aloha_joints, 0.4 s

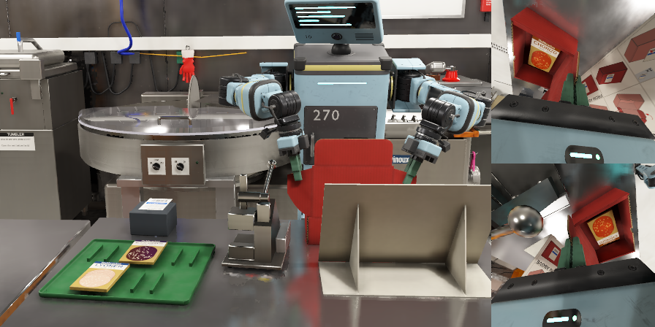R joints 106 25 -95 64 101 -79 -35, 604 -156 1055, 7 20 -98, -95 30 -1, 2. L joints 92 32 -75 73 92 -76 -32, 598 147 1045, 14 -40 -91, 94 34 0, 2. Torso joints 501. Base. Camera 2194 -175 1493, -97 -8 -24, -8 100 -1
[1.609, 0.551, -1.315, 1.269, 1.612, -1.318, -0.550, 0.02, 1.844, 0.438, -1.657, 1.119, 1.766, -1.371, -0.603, 0.02, 0.501, 0.000, 0.000, 0.000]

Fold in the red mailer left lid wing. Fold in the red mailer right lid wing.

[1.608, 0.599, -1.348, 1.451, 1.466, -1.255, -0.099, 0.01, 1.871, 0.478, -1.704, 1.252, 1.725, -1.299, -0.202, 0.00, 0.502, 0.000, 0.000, 0.000]
